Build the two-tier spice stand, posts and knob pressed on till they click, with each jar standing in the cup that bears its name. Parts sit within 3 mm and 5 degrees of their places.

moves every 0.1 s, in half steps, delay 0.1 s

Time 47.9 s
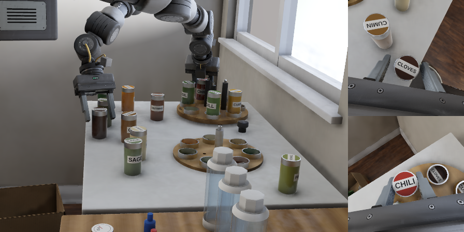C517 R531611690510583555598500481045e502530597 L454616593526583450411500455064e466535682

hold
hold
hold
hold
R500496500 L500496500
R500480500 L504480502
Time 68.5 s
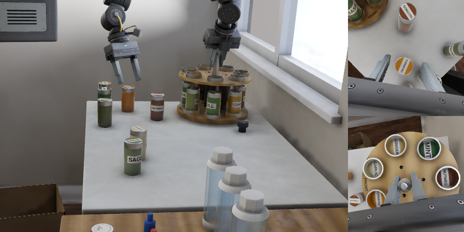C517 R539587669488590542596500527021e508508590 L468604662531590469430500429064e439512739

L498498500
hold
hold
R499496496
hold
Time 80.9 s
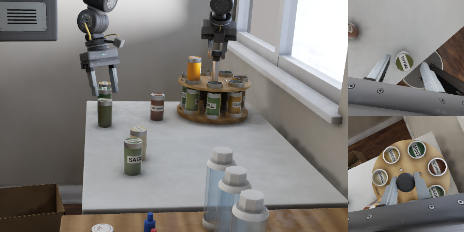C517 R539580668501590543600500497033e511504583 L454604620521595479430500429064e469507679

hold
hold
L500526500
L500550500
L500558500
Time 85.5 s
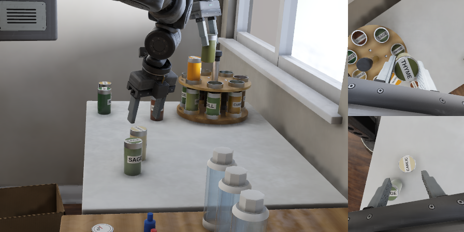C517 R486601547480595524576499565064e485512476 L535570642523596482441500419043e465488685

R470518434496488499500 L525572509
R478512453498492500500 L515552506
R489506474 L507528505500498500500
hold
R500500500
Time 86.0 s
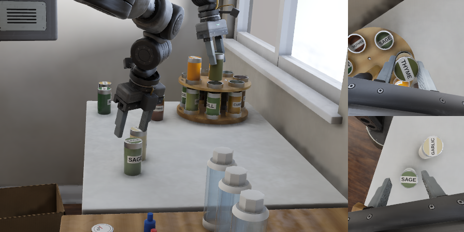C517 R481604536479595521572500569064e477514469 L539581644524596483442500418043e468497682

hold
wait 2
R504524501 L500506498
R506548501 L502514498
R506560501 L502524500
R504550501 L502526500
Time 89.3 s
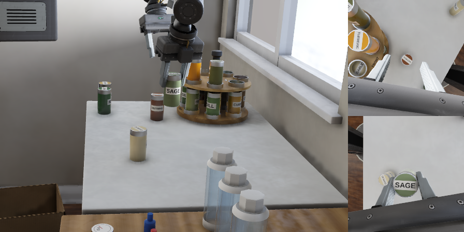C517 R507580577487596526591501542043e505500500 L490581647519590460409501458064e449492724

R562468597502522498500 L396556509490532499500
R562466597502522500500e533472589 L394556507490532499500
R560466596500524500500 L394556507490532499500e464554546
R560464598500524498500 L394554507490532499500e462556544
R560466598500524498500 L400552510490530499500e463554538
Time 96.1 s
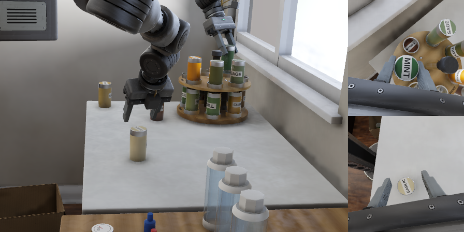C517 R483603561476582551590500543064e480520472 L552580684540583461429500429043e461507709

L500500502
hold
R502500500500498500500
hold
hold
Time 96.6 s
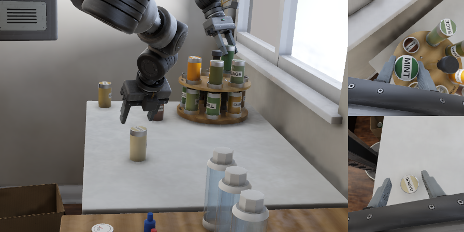C517 R482603560475582551590500544064e480520472 L552580684540583461429500429043e461507709

R502524500 L498506502
R504548501 L500514502
R504560499 L500522502
R504550501e516514514 L500526500
R500534500 L498524500
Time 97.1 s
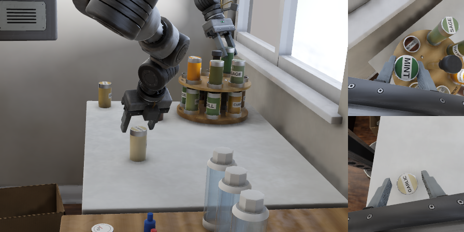C517 R483612561475582551590500544064e483524475 L552583684540583461429500429043e461510709

R500516500 L498516500
hold
hold
R500500500
R500500500500500500471 L500502500500500500513
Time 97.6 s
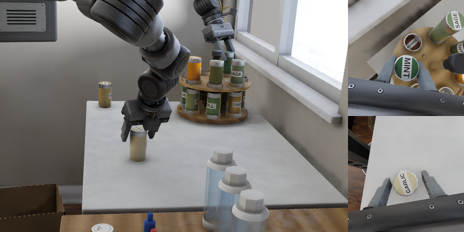C517 R483615560475582551590500544064e484524475 L552586684540583461430500429043e461512709

hold
hold
hold
L500500500
hold
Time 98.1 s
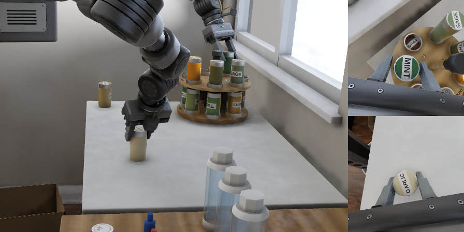C517 R483615560475582551590500544043e484524475 L552586684540583461430500429056e461512709

R500496502 L500496500
R501482506500502500500 L498480500
R504462515 L498458500
R509446537500504500500 L494432499
R516440563500506500500 L482418498500502500508
R525440586500510500500 L448436493500510500500
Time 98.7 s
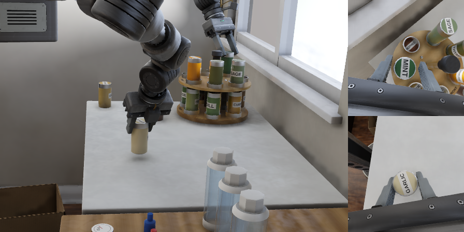C517 R485608565477582551591500542043e486522477 L551577684540583461430500429056e459504712

R530440601500512500500 L414470491500516500500e443454582
R529440606500512500500 L391506486498520500500e436476589
R529440606500512500500 L385528485498520502500
R531440605500514500500 L381540483500520502500
R531442603500514500500 L383542481500520502500
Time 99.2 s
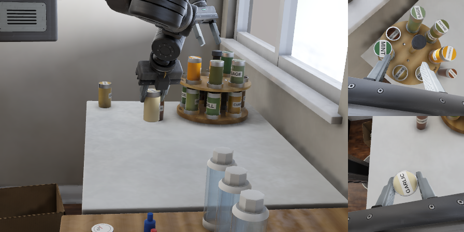C517 R492593590482583553595500532043e502519495 L529574681534583456421500439064e445498731

R529442603502512500500e553468591 L385542481500522500500
R529442602502512498500 L385542483498522502500
R531440605500512498500 L383542483498520502500
R529440604500512500500 L385540483500520502500
R529440602500512500500 L385540483500520500500
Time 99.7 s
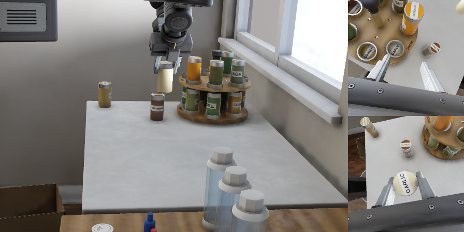C517 R500579616488583555598500522043e514510519 L500584677526583450411500454064e432503744

R529440602500514500500 L385542483500522500500e456518533
R531440603500514498500 L385542483500520500500e458516529
R531442605500512498500 L385540483500520502500
R531450605500512498500 L385538483500520502500
R531458609502514500500 L387540484500520502500
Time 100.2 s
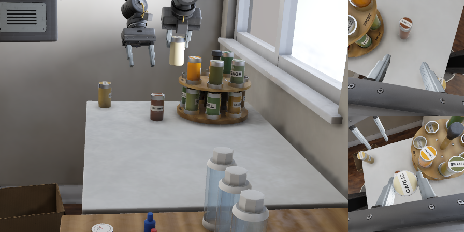C517 R508564642494583556599500511043e517501544 L472594673517583447405500470064e421508751

R532470613502514500500e493476606 L395538487500520500500
R534484611500514500500e486482609 L407534488500518500500
R532518601500512498500e485506599 L427524491500514500500
R526554584500510498500 L446518493500508502500
R517582555502508498500 L472508495500504502500
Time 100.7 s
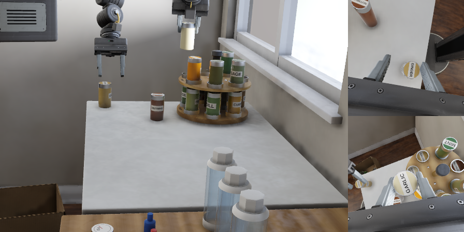C517 R515562668500583556600500500043e515500570 L449602670510583445401501484064e414514755

R514588532
R508578515 L500500498
R505556509500502500500
R501530504
hold
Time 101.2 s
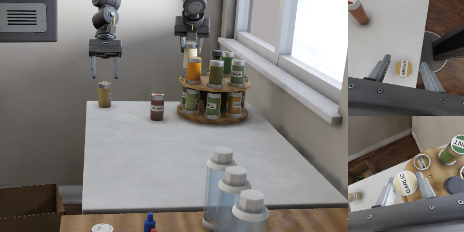C517 R518579676502583556600500497043e514511576 L446603669508583445401500485064e413515755

hold
hold
R500500498
hold
hold
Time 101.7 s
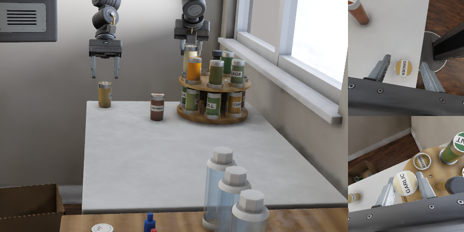C517 R518580676502583556600500497043e514511576 L446603670508583445401500485064e413515755

R500500500
hold
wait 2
R500504500 L498526500
R500510498 L498550500e496548499
R500522498 L498560500
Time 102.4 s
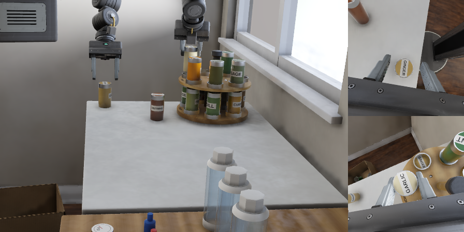C517 R518581676502583556600500497043e514512576 L446608669508583445401500485064e414519755

R500526498 L500550502
R498524500 L500532500
R500514498 L500518500
R500506500
hold
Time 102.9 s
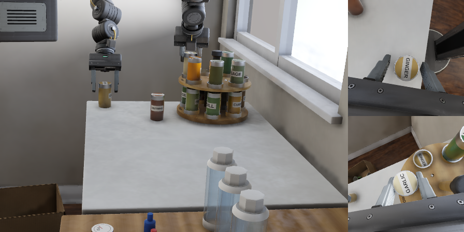C517 R518586676502582557600500497043e514515576 L446616670508583445401500485064e413525754

hold
R500504500500500500513 L500500500500500500471
hold
hold
R500502500
hold
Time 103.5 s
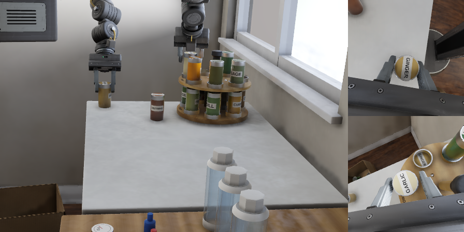C517 R518586676502582557600500497056e514515576 L446616670508583444401500485043e413525754

hold
R500496498 L502496500
R500480498 L506482501
R498460498 L514462502500498500500
R496436498 L532444504500494500500
R489424489500502500508 L551434509500488500500
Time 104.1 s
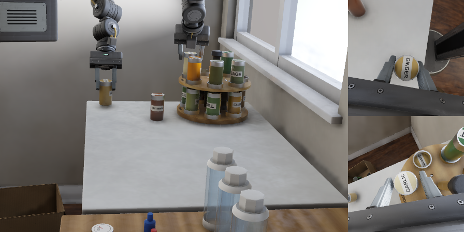C517 R518581675502582557600500497056e514511575 L448611670509583445401500484043e414521755

R470436466500506500500 L571428511500484500500
R449466439500510500500 L585426515500482500500e521446495
R435496423500512502500 L591424514500482500500e526442489
R433518421500512502500 L593424514500480498500e524444487
R439548428500510500500 L591426516500480498500
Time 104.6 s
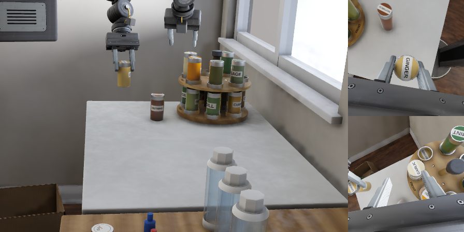C517 R507571664506582556599500490064e517506564 L467593673516583446404499470043e419508753

R445572441500508500500 L591428517500480500500
R459588455498506502500 L589428517500482500500
R468598464498506502500e502568484 L591426516500482500500
R474598468500506500500e498570486 L591424516500480498500
R475586473 L591426516500480500500
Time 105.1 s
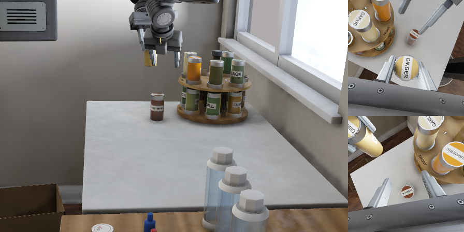C517 R496591651509583555599500483064e517521558 L490575677525583450411499455043e425497748

R480564479500502500500 L593430516500480500500
R486546484500502500500 L596438518500480500500
R493524491 L604458519500478498500e545476459
L608484522500476498500e552490454
R500500500 L600522519500476498500
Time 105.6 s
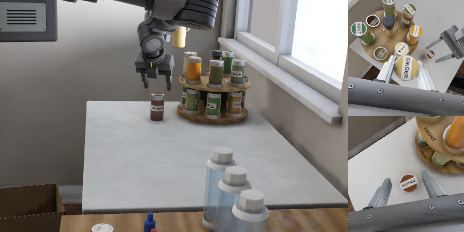C517 R493603647511582556598500481064e516530555 L514561682533583455420499440043e436490738

L587554517500480498500
L563578514500486500500
L539582511502490500500
L523572507
L514552504500496498500
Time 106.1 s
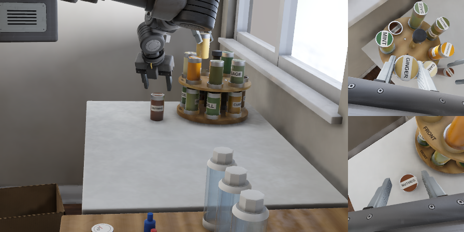C517 R493604647511582556598500481064e516530555 L531575685539583460429499430043e446501730

L506528501
R500500500
L498502500
L498500500
hold
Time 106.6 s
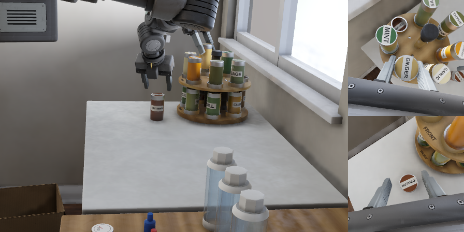C517 R493604647511582556598500481064e516530555 L533581685540582460430500429043e447504730

R500512500 L498502500
R502536500 L498508500
R502554500 L498516500
R502554500 L500524498
R500540500 L500526498
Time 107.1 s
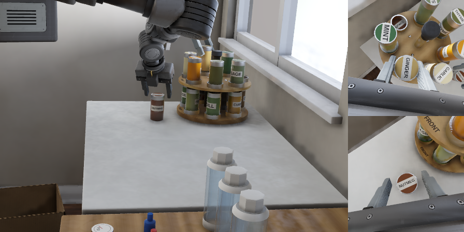C517 R493612647511582555598500481064e515537554 L533583685540582460430500429043e447506730

R500524500 L498520500
R500510500 L498510502
R498504500
L500502500
hold
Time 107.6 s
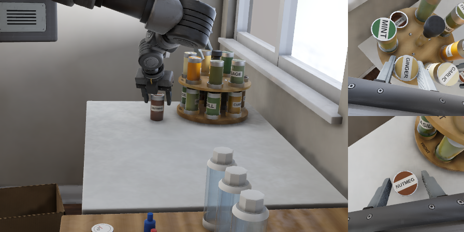C517 R493616647511582556598500481064e514540554 L532586685540582460430500429043e447508730

R500500502500500500471 L500502500500500500513
L500502500500500500500
hold
hold
R500498498
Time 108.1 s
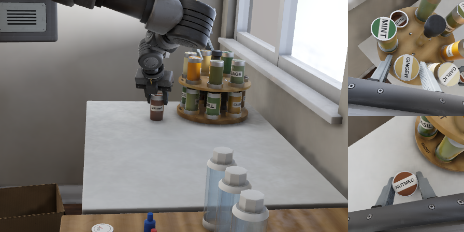C517 R493616647511582556598500481043e514540554 L533586685540583460430500429056e447508730

hold
R502488500 L498490500
R504472502 L498476502
R509448505 L493456509502498500500
R515428506 L486440516502498502500
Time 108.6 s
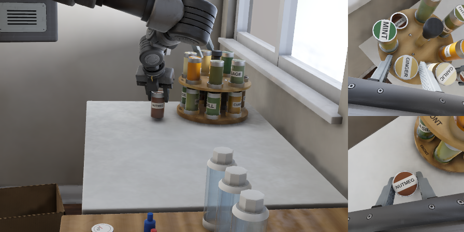C517 R494611647511582556598500481043e515536554 L532582686540583461430500429056e446505731

R521408509500502500500 L471444535504496502508
R525396509e513408512 L454464559503494504500
R527390511 L440490575505490507500
R529390514498502500500 L435502581505490509500
R529390512 L433510582507490509500
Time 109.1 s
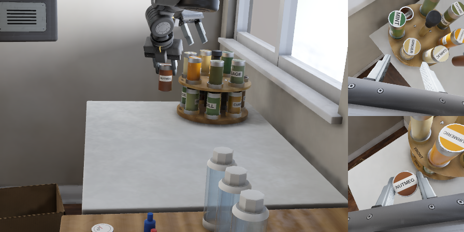C517 R500586650511583555598500480043e518515556 L521575700539586466435500424064e435498740

R527390509500502500500 L438510579507490507500
R535396512500504500500 L440508575507490507500
R546404518 L443508567505492507500e452486528
R565424526500504500500 L452508558503494506500e461488521
R587452533500506500500 L466506546503494504500e470494516
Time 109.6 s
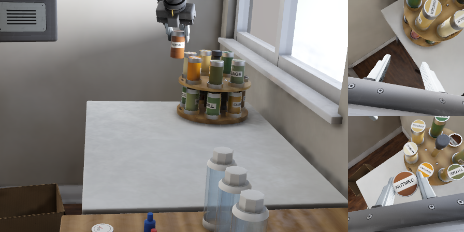C517 R511561654513583555597500477043e517498557 L506577718537589473441500420064e423496749

R602474539502508500500 L478504528
R608484540502508498500
R608490540500508498500 L498500502500500502500
R608494540500508498500
R606498540500508498500
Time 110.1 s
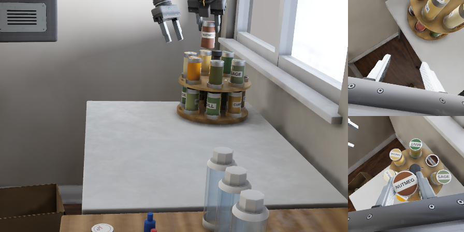C517 R537557664516583554596501471043e515497566 L504578722535590475442500419064e420496750

R606504540500506498500
R594526536500506498500 L500500500
R575562530500506498500
R552588521
R539594513500504498500
